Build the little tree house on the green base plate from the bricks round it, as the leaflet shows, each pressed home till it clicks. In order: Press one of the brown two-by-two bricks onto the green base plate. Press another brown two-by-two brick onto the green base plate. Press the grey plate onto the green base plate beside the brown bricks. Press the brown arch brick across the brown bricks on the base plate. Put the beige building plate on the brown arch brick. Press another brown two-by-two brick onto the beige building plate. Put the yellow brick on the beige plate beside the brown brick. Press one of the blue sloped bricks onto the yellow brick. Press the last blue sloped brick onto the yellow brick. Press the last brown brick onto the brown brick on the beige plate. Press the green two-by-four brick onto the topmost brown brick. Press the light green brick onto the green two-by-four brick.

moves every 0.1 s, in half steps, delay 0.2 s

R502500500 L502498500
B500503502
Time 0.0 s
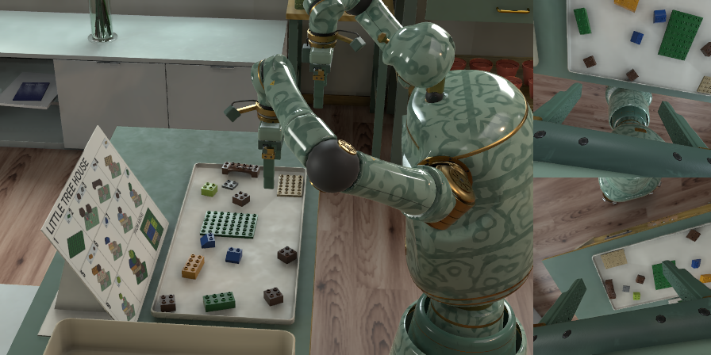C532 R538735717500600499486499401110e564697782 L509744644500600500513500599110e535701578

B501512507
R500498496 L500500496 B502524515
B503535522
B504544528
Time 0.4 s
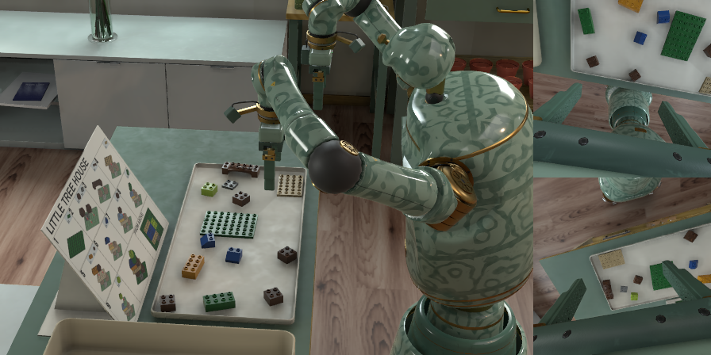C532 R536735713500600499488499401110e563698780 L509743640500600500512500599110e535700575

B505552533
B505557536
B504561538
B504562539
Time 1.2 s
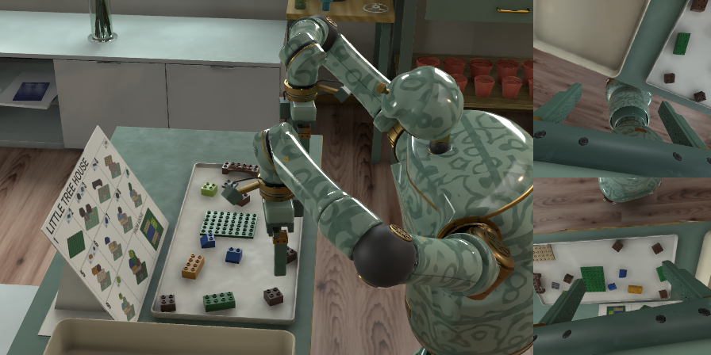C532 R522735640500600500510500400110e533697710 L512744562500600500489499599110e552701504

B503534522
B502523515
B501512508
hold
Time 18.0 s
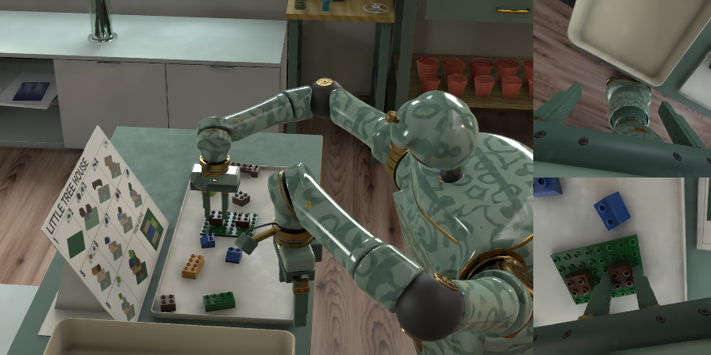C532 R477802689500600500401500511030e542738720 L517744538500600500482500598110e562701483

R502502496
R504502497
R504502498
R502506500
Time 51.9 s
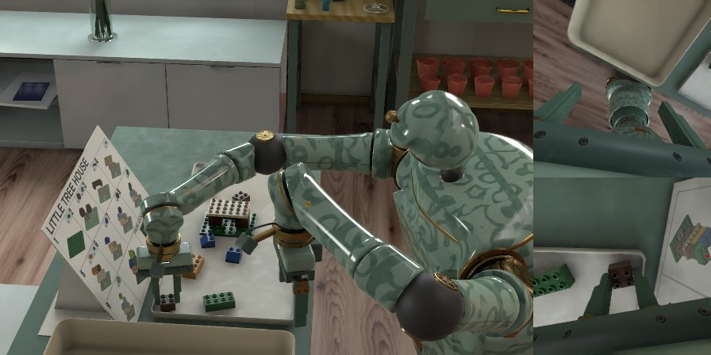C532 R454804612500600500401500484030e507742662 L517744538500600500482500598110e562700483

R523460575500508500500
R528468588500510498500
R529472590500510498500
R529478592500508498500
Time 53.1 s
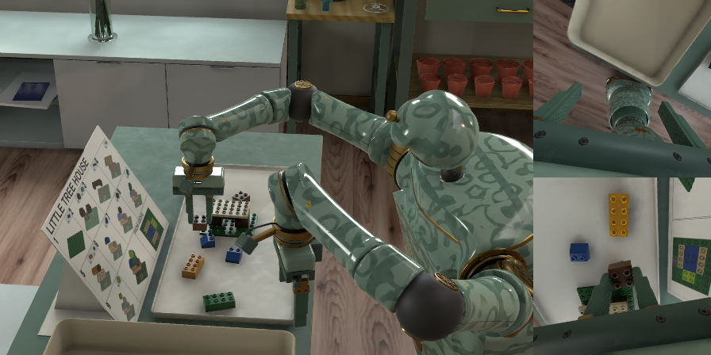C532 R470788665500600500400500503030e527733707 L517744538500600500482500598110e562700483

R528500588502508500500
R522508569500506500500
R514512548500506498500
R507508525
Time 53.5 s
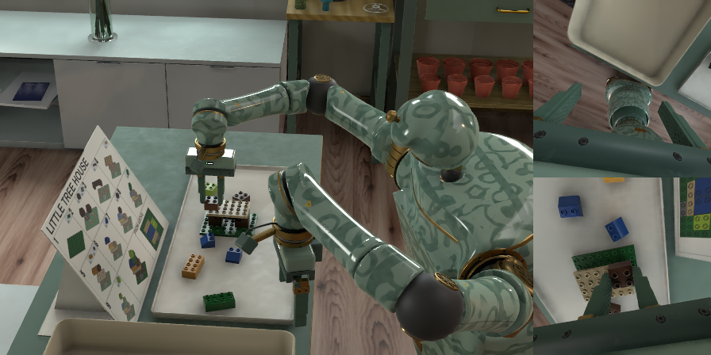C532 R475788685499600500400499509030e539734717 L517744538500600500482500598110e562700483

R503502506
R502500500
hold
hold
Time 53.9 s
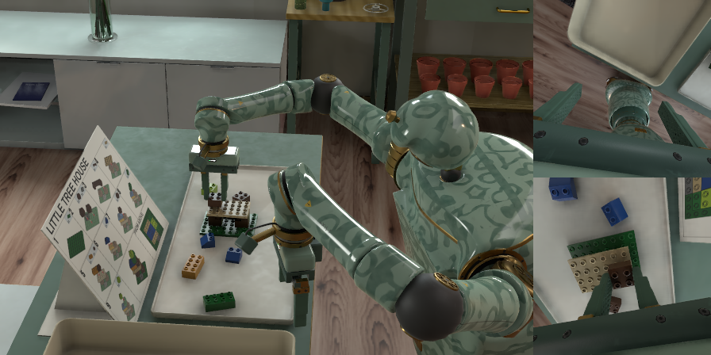C532 R476789689500600500401500511030e542735720 L517744538500600500482500598110e562700483

R500502500
R500506500
R500506498
R500504498
R502502500
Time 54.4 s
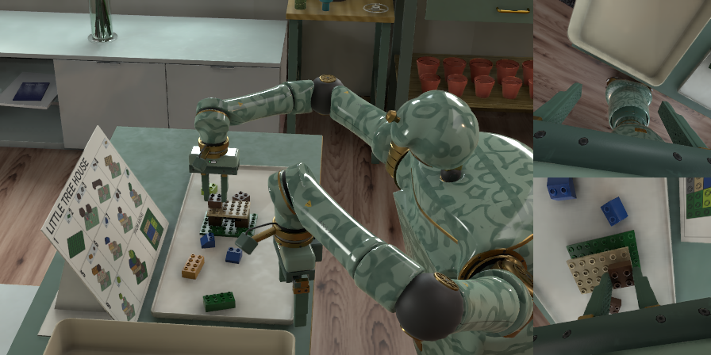C532 R476790689500600500401500511030e542735720 L517744538500600500482500598110e562700483

hold
R502502502
R500502502
R498502500
R498502498
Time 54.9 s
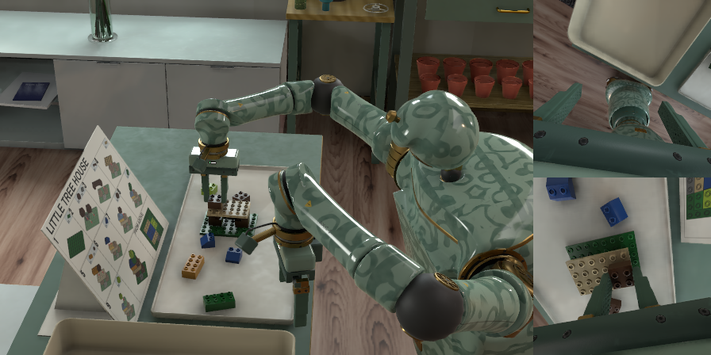C532 R476791689500600500401500511030e542736720 L517744538500600500482500598110e562700483

R500502498
R504502498
R502504500
R500506500
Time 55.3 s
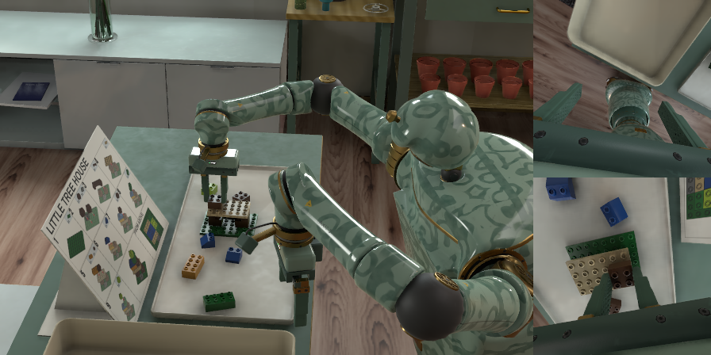C532 R476791689500600501401500511030e542735719 L517744538500600500482500598110e562700483

R500518500
R500528500
R500528500
hold
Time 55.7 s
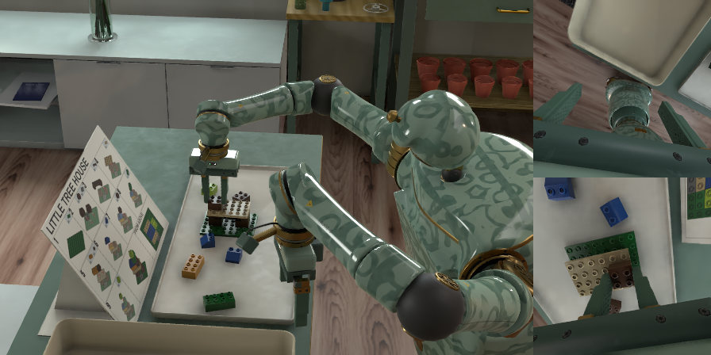C532 R476792689500600501401500511030e542736720 L517744538499600500482500598110e562700483

R500512502
R500498500
R500496500
R502496500
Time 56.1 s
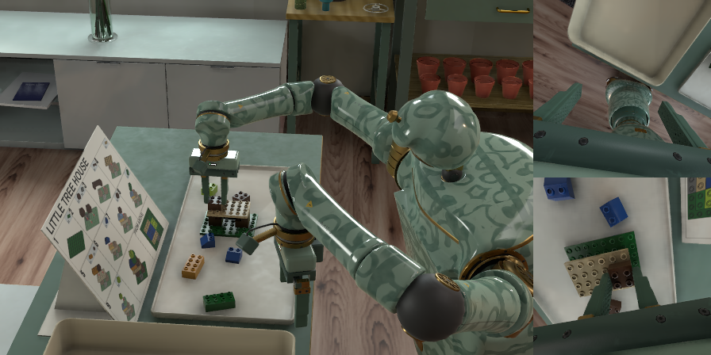C532 R476792689500600501401500511030e542736720 L517744538500600500482500598110e562701483

hold
hold
R500498500
hold
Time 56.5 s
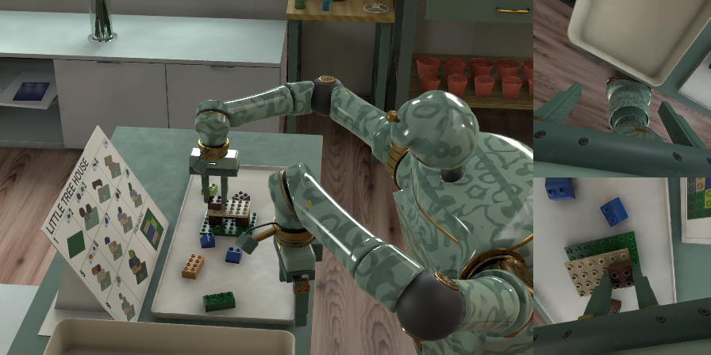C532 R476791689500600500401500511030e542736720 L517744538500600500482500598110e562700483

hold
R502496500
hold
hold
hold
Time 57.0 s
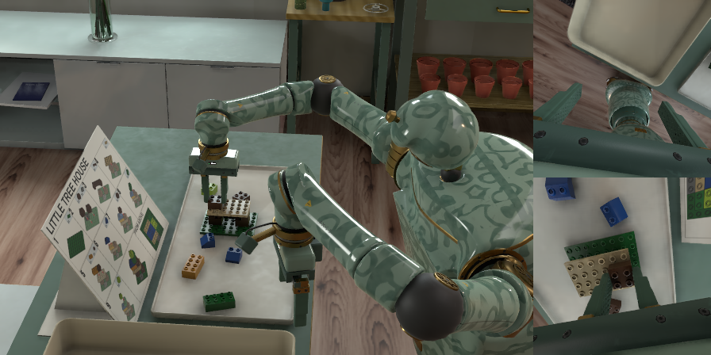C532 R476791689500600500401500511030e542736720 L517744538500600500482500598110e562700483

R502502500
R502504500500500500516
hold
hold
hold
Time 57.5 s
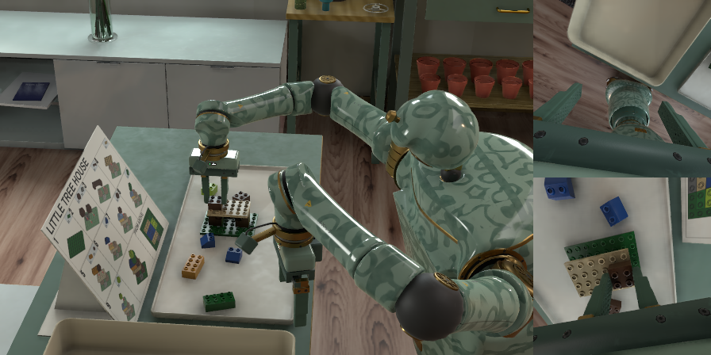C532 R476792689500600500401500511046e542736720 L517744538500600500482500598110e562700483

R500496498
R499480492500502500500
R496464479
R490470450500504502500
R483486423500508500500
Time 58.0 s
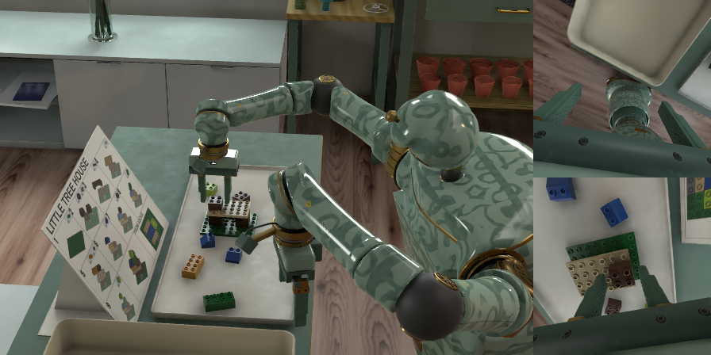C532 R476790689500600500401500512046e542735719 L517744538500600500482500598110e562700483

R479502411500508500500
R477512409500508500500
R479520409500508500500
R479526409500508502500
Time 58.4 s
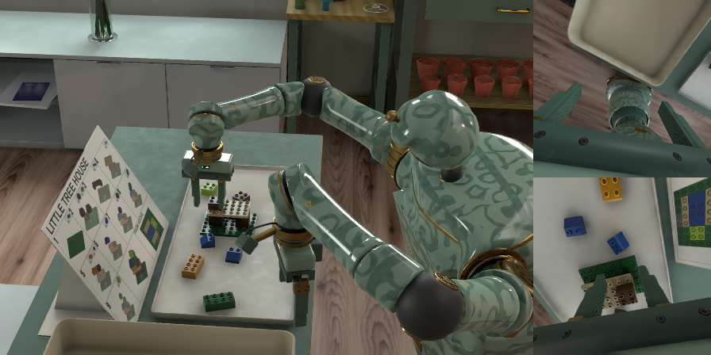C532 R472787671500600500402500517046e531734711 L517744538500600500482500598110e562700483

R480534413500508502500
R482536419498506500500
R485536438498506500500
R491532461500504502500
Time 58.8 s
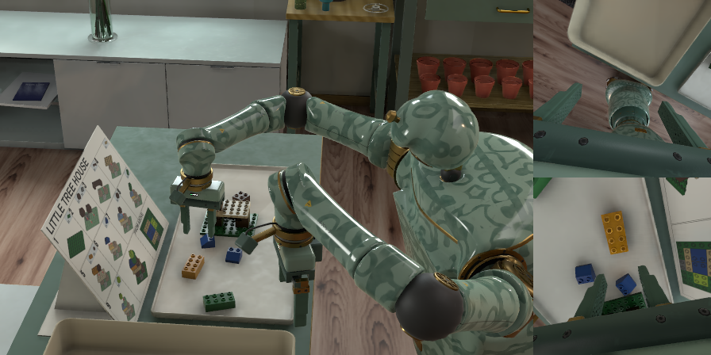C532 R468794651500600501403500523046e520738699 L517744538500600500482500598110e562700483

R496518481500502502500
hold
hold
hold
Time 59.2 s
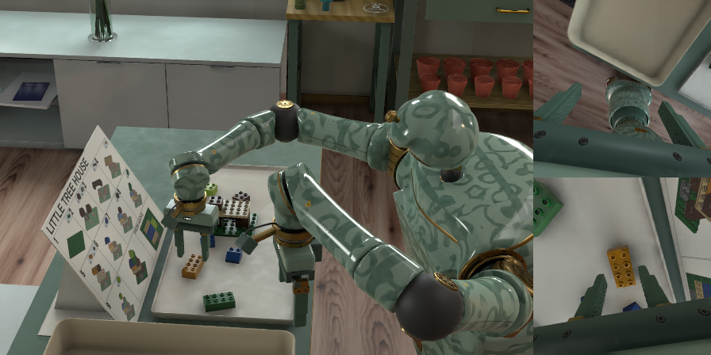C532 R466799644500600500403499526046e518740695 L517744538500600500482500598110e562700483

R500506500
R500514500
R500524500
R500528500
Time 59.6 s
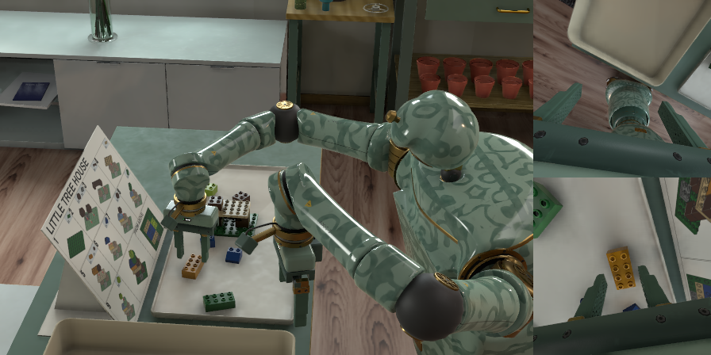C532 R466800644500600500403500526046e518740695 L517744538500600500482500598110e562700483

R502522500
R502512500
R500504500
hold
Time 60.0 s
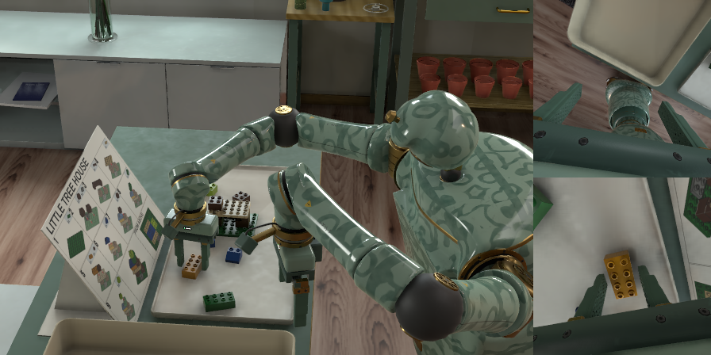C532 R466805644500600500403500526046e518743694 L517744538500600500482500598110e562700483

hold
R502498500500500500460
R502498500500500500460
R502498500500500500469
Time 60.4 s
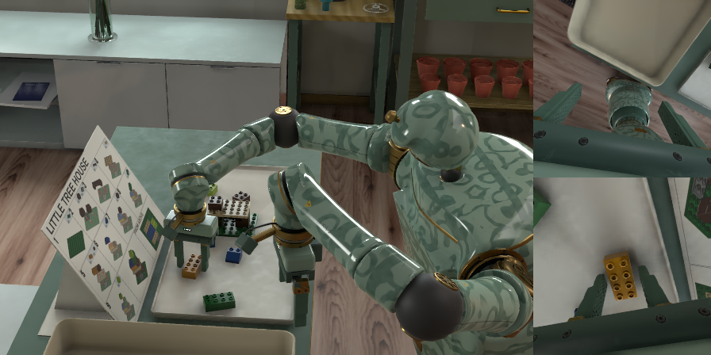C532 R465806644500600500403500526031e518743694 L517744538500600500482500598110e562700483

hold
R502496500500502500500
R503480504500510500500
R505462509500518500500
R510458517500526500500
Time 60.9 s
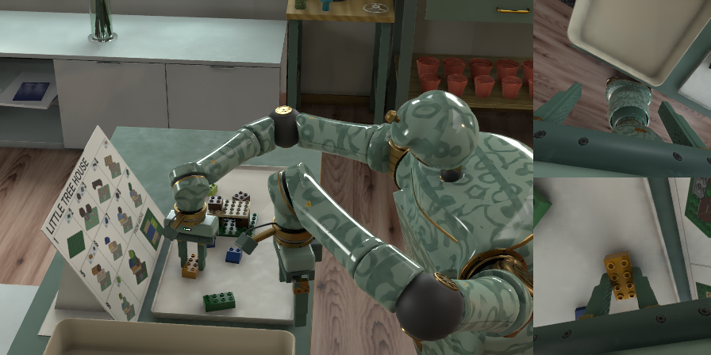C532 R466806644500600500404500526030e518743694 L517744538500600500482500598110e562700483

R517464528500532500500
R520470535500534500500
R522474537500536500500
R522476537500536500500
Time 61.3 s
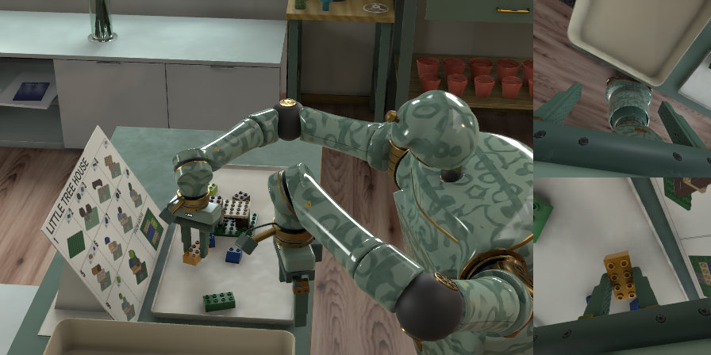C532 R468798648499600500410499544030e520740698 L517744538500600500482500598110e562700483

R521476539500536500500
R521478539500534498500
R523480539500534498500
R523484541500536500500
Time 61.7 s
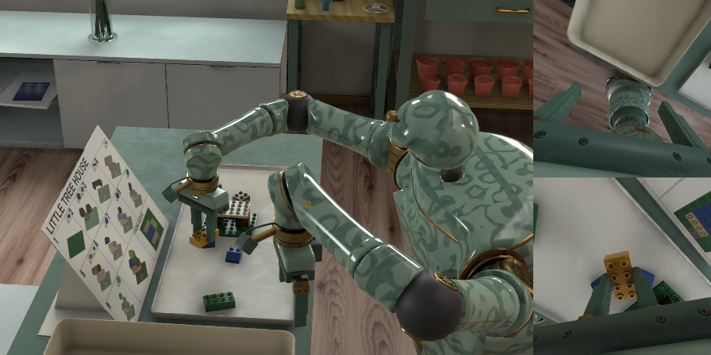C532 R472792656499600500426499567030e526739706 L517744538500600500482500598110e562700483

R523484541500536500500
R523484541500534498500
R521486541500534498500
R523486539500534500500
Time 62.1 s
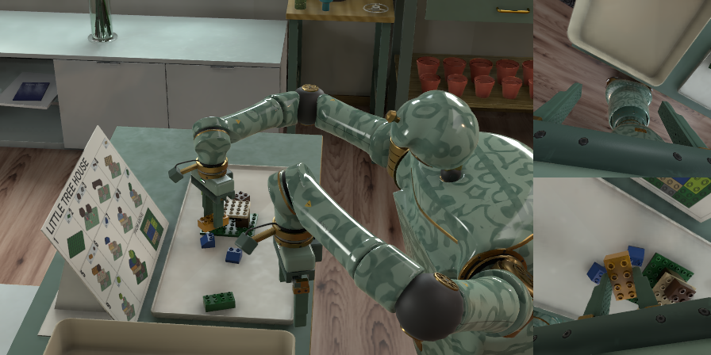C532 R477788666499600500449500586030e534738714 L517744538500600500482500598110e562700483

R523486541502534500500
R523488541502536500500
R523490541500536500500
R525494541500534500500
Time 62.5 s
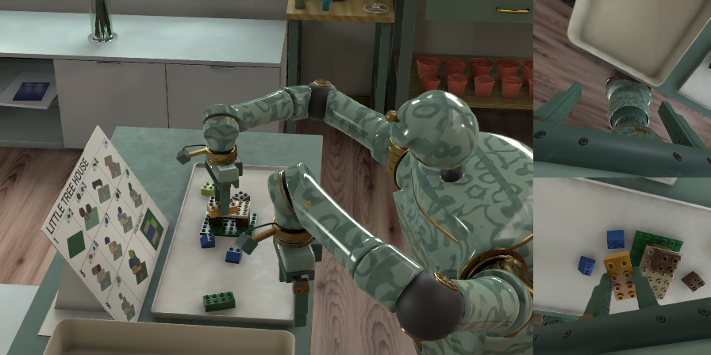C532 R482786674499600500470500596030e539737718 L517744538500600500482500598110e562700483

R523496541500534500500
R521502539500534500500
R518510532500530498500
R510508519500518498500
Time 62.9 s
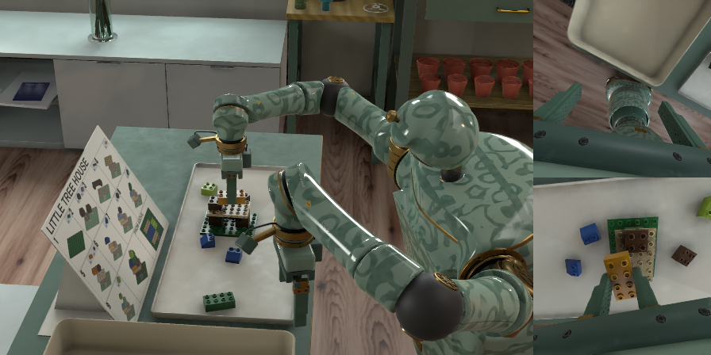C532 R487784683499600500497500600030e547738723 L517744538500600500482500598110e562700483

R503502506
hold
hold
R502504498
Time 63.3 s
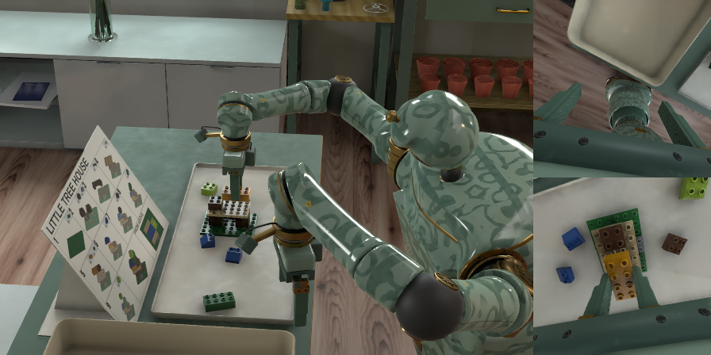C532 R489786688500600500512500599030e551738725 L517744538500600500482500598110e562700483

R500512498500498500500
R500516500
R500518500
R500518500
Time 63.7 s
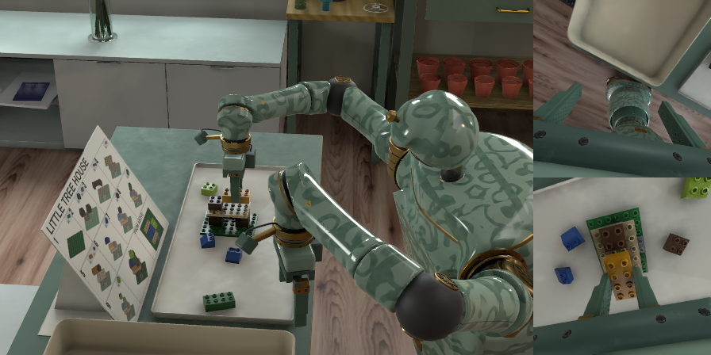C532 R489788688500600501511499599030e551739725 L517744538500600500482500598110e562700483

R498516500500500502500
R498512500
R500506500
R502500498
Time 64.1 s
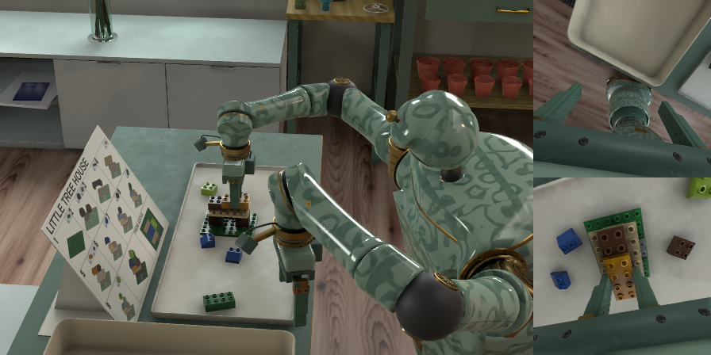C532 R488792688500600500511500599030e551739725 L517744538500600500482500598110e562700483

hold
R504500500
R503500504
R500500504
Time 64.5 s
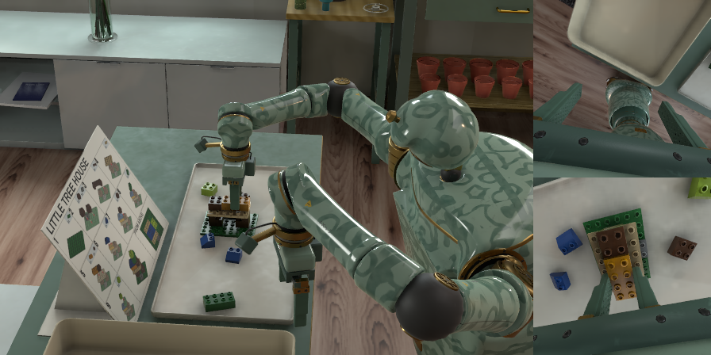C532 R488792688499600501511500599030e551740725 L517744538500600500482500598110e562700483

R496500502
R496500498
R498500496
R502502498
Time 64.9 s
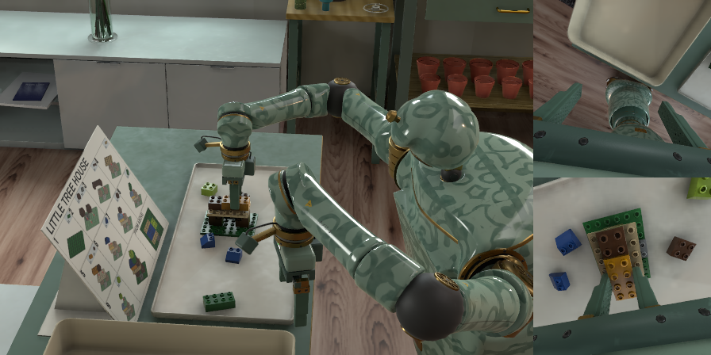C532 R488792688500600500511500599030e551740725 L517744538500600500482500598110e562700483

R504504500
R504516500
R502528500
R502532500
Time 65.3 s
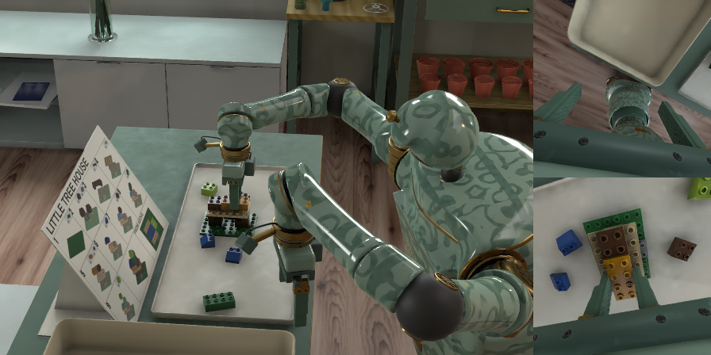C532 R488792688499600500511500599030e551740725 L517744538500600500482500598110e562700483

hold
R504512500
R504498500
R504494500
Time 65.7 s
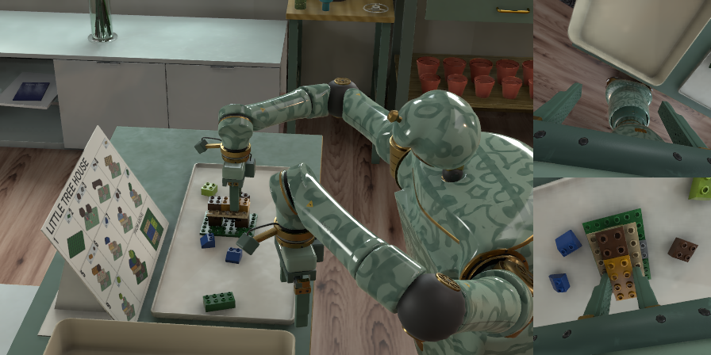C532 R488793688498600501511499599030e551740725 L517744538500600500482500598110e562701483

hold
hold
R500498500
hold
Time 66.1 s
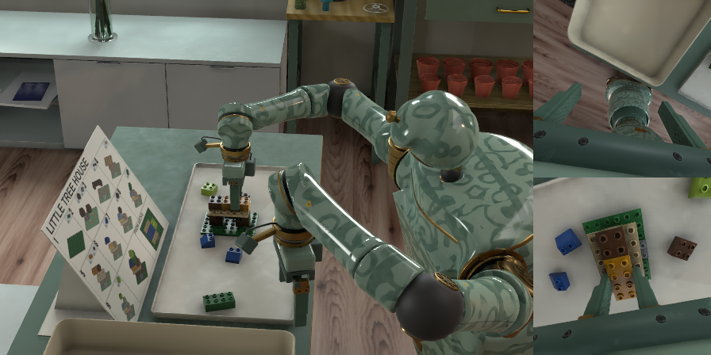C532 R489792688499600500511500599030e551740725 L517744538500600500482500598110e562700483

R500500500
R502502500500500500516
R502502500
hold
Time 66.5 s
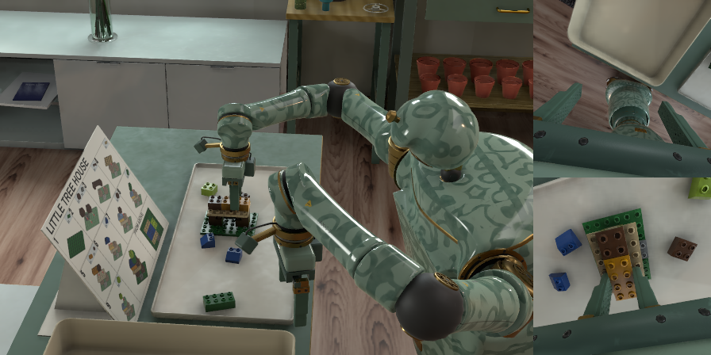C532 R488793688499600500511500599030e551740725 L517744538500600500482500598110e562700483

hold
R500496498
R495478493500496500500
R488458484500492500500
R470456464500488500500
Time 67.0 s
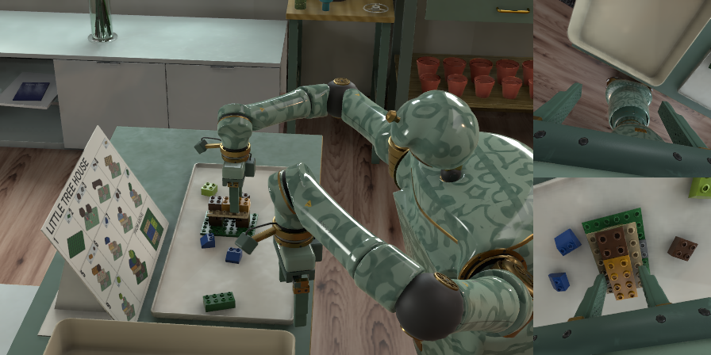C532 R488792687500600500511500599046e550740724 L517744538500600500482500598110e562700483

R452464444500482500500
R443490437500480500500
R447520437500480500492
R459548453500482500500
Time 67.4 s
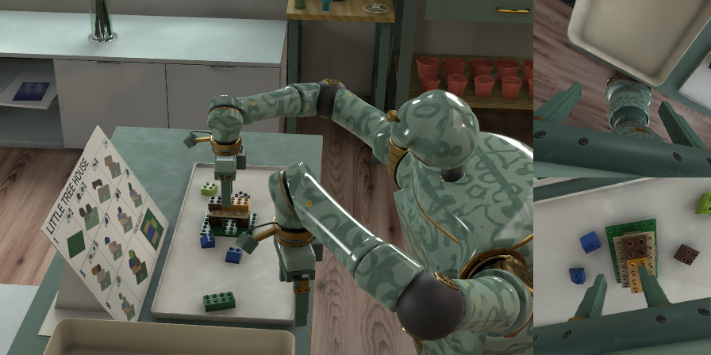C532 R482784680500600500502500600046e542738720 L517744538500600500482500598110e562700483

R475564471500484502500e474518479
R488560486500486502500
R497542496500490502500
R500522498
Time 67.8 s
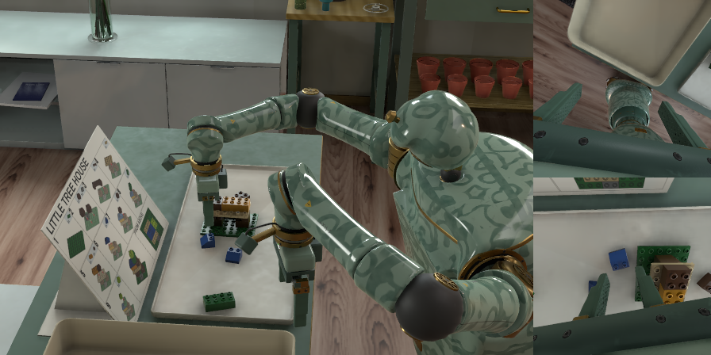C532 R472795669500600501486499599038e531742711 L517744538500600500482500598110e562701483

R502506500
hold
hold
R502506500
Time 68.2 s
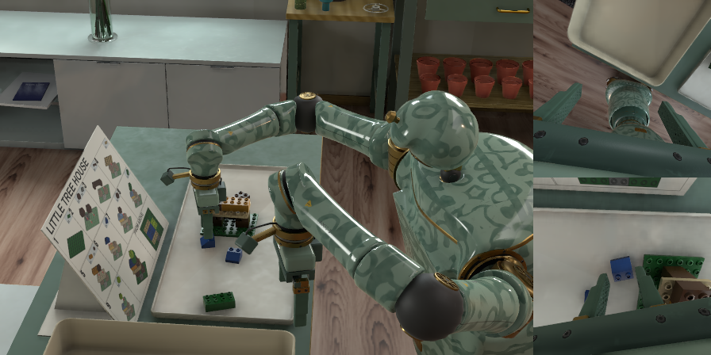C532 R472799669499600500483499599038e531743711 L517744538500600500482500598110e562701483

R502514498
R502524498
R502530500
R500524502
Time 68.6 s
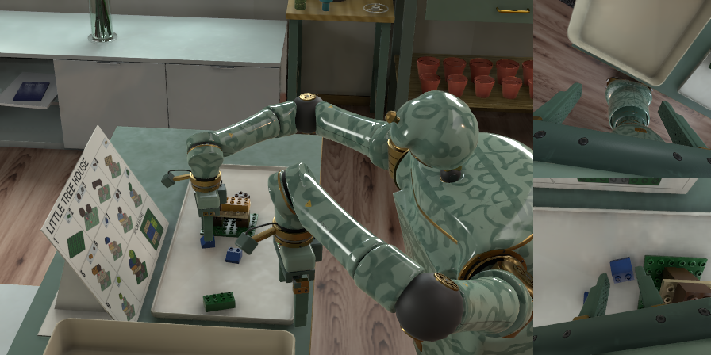C532 R472801669499600500483499599038e531743711 L517744538500600500482500598110e562701483

R500512500
hold
R502500500
R502500500500500500462
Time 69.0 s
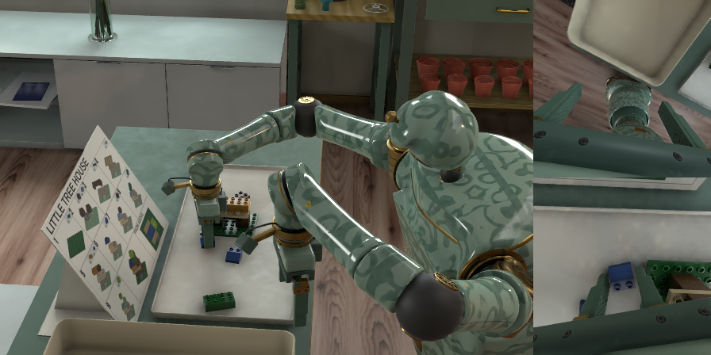C532 R472806669499600500483500599038e531745711 L517744538500600500482500598110e562701483

hold
hold
hold
R500494500
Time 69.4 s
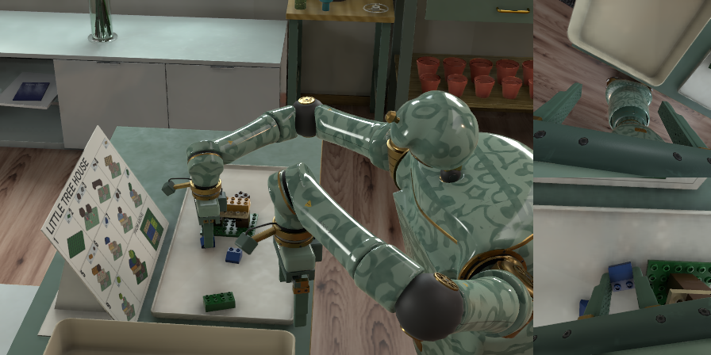C532 R472806669499600500483499599030e531746711 L517744538500600500482500598110e562701483

R500476500
R502454502500502500500
R507430507500508500500
R512416516500514500500
R522422533500518500500
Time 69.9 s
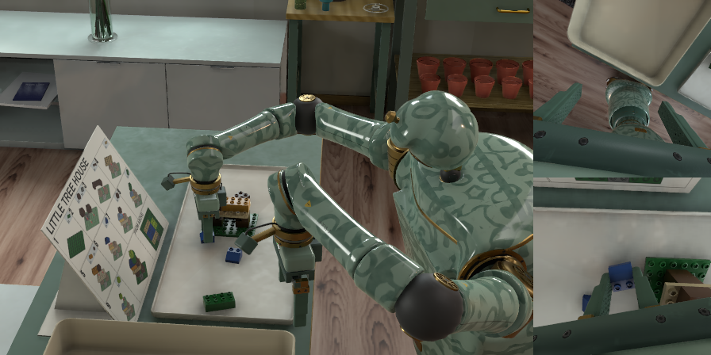C532 R472799669499600500485500599030e532742712 L517744538500600500482500598110e562701483

R534438552500522498500
R542462566500522498500
R544486568500520500500
R536508553500516500500
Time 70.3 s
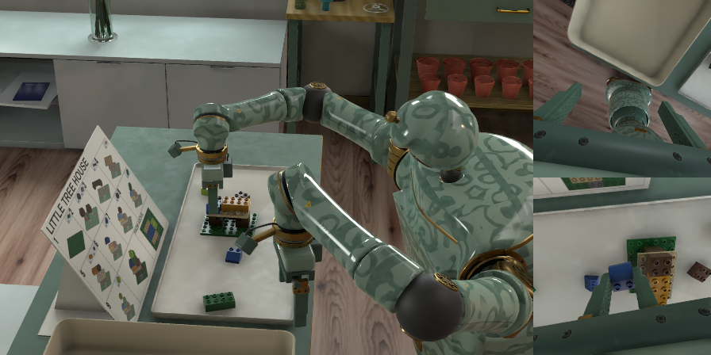C532 R478784678499600500499500600030e540737718 L517744538500600500482500598110e562701483

R524520533500512498500
R510516515
hold
hold
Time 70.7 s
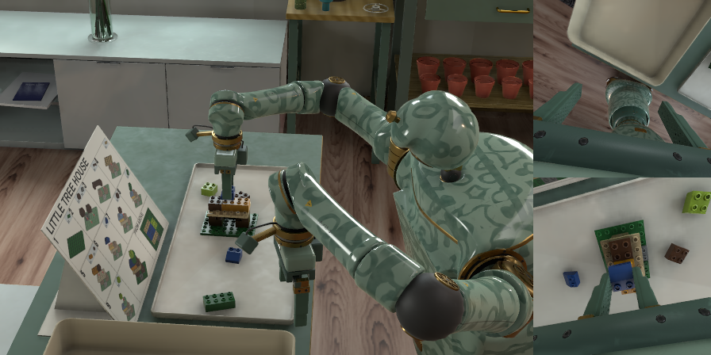C532 R484785688499600500510500600030e547738723 L517744538500600500482500598110e562701483

hold
R502502500500502500500
R502506500
R502508498
hold
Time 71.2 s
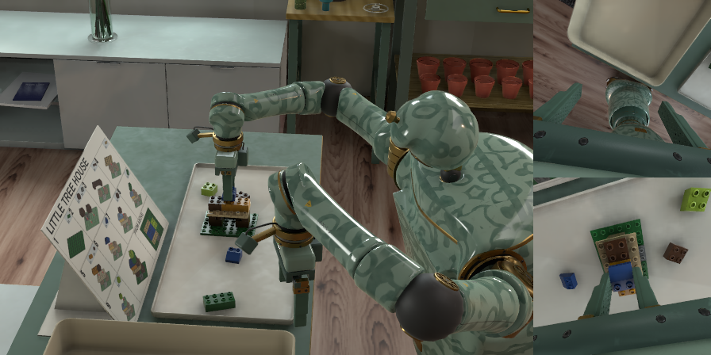C532 R484786688500600500511500599030e548738723 L517744538500600500482500598110e562701483

R502502498
hold
R504500500
R504500502500500500500
R500500504
